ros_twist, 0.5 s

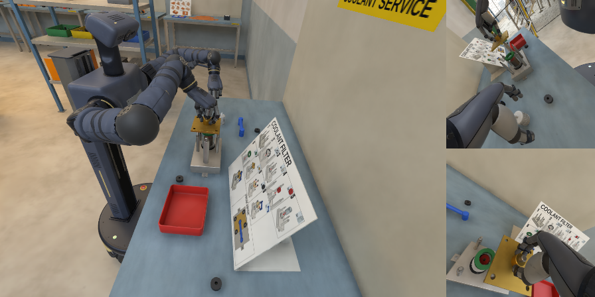R 430 -61 1065, 0 0 -100, 100 -6 0, 20, tips 15 30 124, 24 64 125, 6 65 125, -10 42 56, -22 42 51. L 385 285 974, 0 -1 -100, -24 97 -1, 74, tips 14 -2 125, 23 -91 126, 6 -91 125, -10 -41 66, -21 -39 59. Base. Camera 571 -768 1497, -7 78 -62, 99 14 6

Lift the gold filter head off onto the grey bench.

right_twist: {linear: {x: 0.006, y: -0.230, z: -0.010}, angular: {x: 0.00, y: 0.00, z: 0.00}}
right_gripper: {position: 0.005}
right_thumb: {thumb_x: 0.000, thumb_y: 0.000, thumb_z: 0.000}
right_index: {index_x: 0.000, index_y: 0.000, index_z: 0.000}
right_middle: {middle_x: 0.000, middle_y: 0.000, middle_z: 0.000}
right_ring: {ring_x: 0.000, ring_y: 0.000, ring_z: 0.000}
right_little: {little_x: 0.000, little_y: 0.000, little_z: 0.000}
left_twist: {linear: {x: 0.075, y: 0.085, z: 0.120}, angular: {x: -0.01, y: 0.01, z: -0.12}}
left_gripper: {position: 0.074}
left_thumb: {thumb_x: 0.000, thumb_y: 0.000, thumb_z: 0.000}
left_index: {index_x: 0.000, index_y: 0.000, index_z: 0.000}
left_middle: {middle_x: 0.000, middle_y: 0.000, middle_z: 0.000}
left_ring: {ring_x: 0.000, ring_y: 0.000, ring_z: 0.000}
left_little: {little_x: 0.000, little_y: 0.000, little_z: 0.000}
cmd_vel: {linear: {x: 0.000, y: 0.000}, angular: {z: 0.000}}
